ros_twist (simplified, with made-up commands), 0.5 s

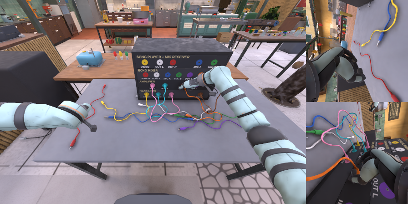R 674 -194 125, 53 4 -84, 0 100 5, 11, tips 16 23 90, 15 56 92, 6 37 57. L 475 333 118, 6 52 -85, -100 4 -5, 14, tips 14 -21 90, 14 -58 92, 6 -36 63. Base. Head 0 35. Camera 176 0 520, 70 0 -71, 0 -100 0

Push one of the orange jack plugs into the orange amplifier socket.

right_twist: {linear: {x: -0.001, y: 0.000, z: 0.001}, angular: {x: 0.00, y: 0.00, z: 0.00}}
right_gripper: {position: 0.002}
right_thumb: {thumb_x: -0.002, thumb_y: 0.009, thumb_z: 0.001}
right_index: {index_x: 0.002, index_y: -0.017, index_z: -0.001}
right_middle: {middle_x: 0.000, middle_y: 0.000, middle_z: 0.010}
left_twist: {linear: {x: 0.000, y: 0.000, z: 0.000}, angular: {x: 0.00, y: 0.00, z: 0.00}}
left_gripper: {position: 0.014}
left_thumb: {thumb_x: 0.000, thumb_y: 0.000, thumb_z: 0.000}
left_index: {index_x: 0.000, index_y: 0.000, index_z: 0.000}
left_middle: {middle_x: 0.000, middle_y: 0.000, middle_z: 0.000}
cmd_vel: {linear: {x: 0.000, y: 0.000}, angular: {z: 0.000}}
head: {pan: 0.00, tilt: 0.00}
